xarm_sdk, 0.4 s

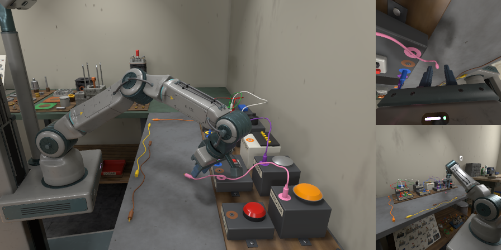R 532 -264 62, -26 48 -84, -88 -47 0, 28. Camera 366 -942 495, 17 91 -37, 98 -19 0
arm.set_servo_cartesian([532.2, -264.3, 61.5, 179.8, 33.2, -62.3])
arm.set_gripper_position(217)

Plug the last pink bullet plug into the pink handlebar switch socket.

arm.set_servo_cartesian([535.3, -263.0, 54.9, 179.8, 34.3, -63.0])
